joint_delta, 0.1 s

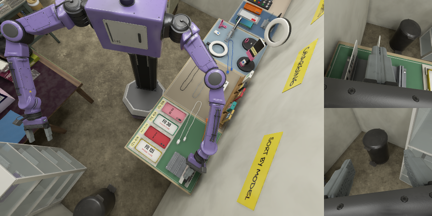R joints 84 64 61 77 25 -3 71, 664 -419 112, 80 22 -56, 26 -97 0, 85. L joints 79 48 64 49 8 -27 104, 724 415 114, 75 -35 -57, -38 -92 6, 0. Torso joints 831. Base. Camera 660 230 978, -33 -1 -95, -16 99 5

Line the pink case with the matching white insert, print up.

R501500499501500501500500 L548607491746491727507501 B500500500
